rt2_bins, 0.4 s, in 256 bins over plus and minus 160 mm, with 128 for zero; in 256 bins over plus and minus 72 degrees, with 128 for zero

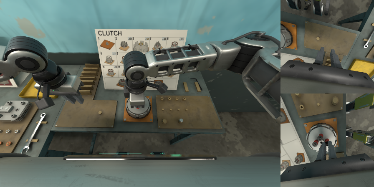R 312 11 94, 0 0 -100, -100 -5 0, 9. L 306 250 134, 0 0 -100, 1 100 0, 22. Base. Head 0 57. Camera 110 0 489, 54 0 -84, 0 -100 0

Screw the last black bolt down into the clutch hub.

0 128 127 128 128 128 38 254 128 128 128 128 128 128 205 128 128 128 128 128
